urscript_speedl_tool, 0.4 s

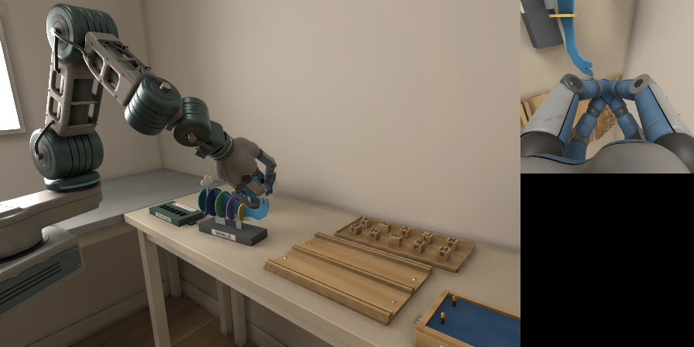R -5 213 778, 48 64 60, 83 -54 -9, 2, tips 0 -10 157, 10 0 157, 0 11 156, -11 0 156. Base. Camera 383, -1 24 97, 100 6 0

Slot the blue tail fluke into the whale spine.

speedl(in_tool([0.016, -0.030, 0.004, 0.03, 0.02, -0.05]), a=5)
rq_move(254)
set_thumb([0.000, 0.000, 0.000])
set_index([0.000, 0.000, 0.000])
set_middle([0.000, 0.000, 0.000])
set_ring([0.000, 0.000, 0.000])
set_base([0.000, 0.000, 0.000])
